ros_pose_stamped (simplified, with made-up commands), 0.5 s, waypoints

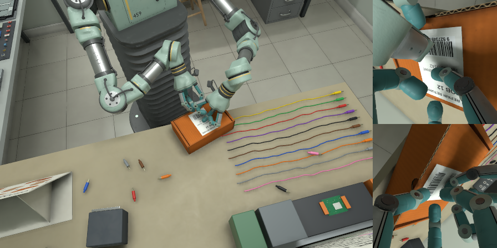R 460 -8 106, 66 0 -75, 75 0 66, 16, tips 0 -16 147, 14 8 146, -14 8 146. L 523 -2 88, -4 -56 -82, -35 78 -52, 11, tips 0 3 148, 16 -10 108, -16 -9 108. Base. Camera 944 -271 944, -45 20 -87, 51 86 -7
right_pose: {position: {x: 0.4595, y: -0.0077, z: 0.1061}, orientation: {x: 0.662, y: 0.661, z: 0.250, w: 0.250}}
right_gripper: {position: 0.0164}
right_thumb: {thumb_x: 0.0000, thumb_y: -0.0162, thumb_z: 0.1466}
right_index: {index_x: 0.0143, index_y: 0.0079, index_z: 0.1463}
right_middle: {middle_x: -0.0140, middle_y: 0.0079, middle_z: 0.1463}
left_pose: {position: {x: 0.5231, y: -0.0019, z: 0.0875}, orientation: {x: 0.162, y: -0.941, z: 0.287, w: 0.072}}
left_gripper: {position: 0.0106}
left_thumb: {thumb_x: 0.0000, thumb_y: 0.0026, thumb_z: 0.1479}
left_index: {index_x: 0.0160, index_y: -0.0095, index_z: 0.1081}
left_middle: {middle_x: -0.0162, middle_y: -0.0091, middle_z: 0.1081}
base: {forward: 0.0000, left: 0.0000, turn_left: 0.000}

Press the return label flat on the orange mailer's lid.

right_pose: {position: {x: 0.4586, y: -0.0073, z: 0.1051}, orientation: {x: 0.662, y: 0.661, z: 0.249, w: 0.250}}
right_gripper: {position: 0.0167}
right_thumb: {thumb_x: 0.0000, thumb_y: -0.0164, thumb_z: 0.1467}
right_index: {index_x: 0.0144, index_y: 0.0081, index_z: 0.1462}
right_middle: {middle_x: -0.0139, middle_y: 0.0080, middle_z: 0.1463}
left_pose: {position: {x: 0.5234, y: -0.0014, z: 0.0812}, orientation: {x: 0.162, y: -0.942, z: 0.284, w: 0.073}}
left_gripper: {position: 0.0132}
left_thumb: {thumb_x: 0.0000, thumb_y: 0.0065, thumb_z: 0.1496}
left_index: {index_x: 0.0161, index_y: -0.0096, index_z: 0.1080}
left_middle: {middle_x: -0.0163, middle_y: -0.0092, middle_z: 0.1081}
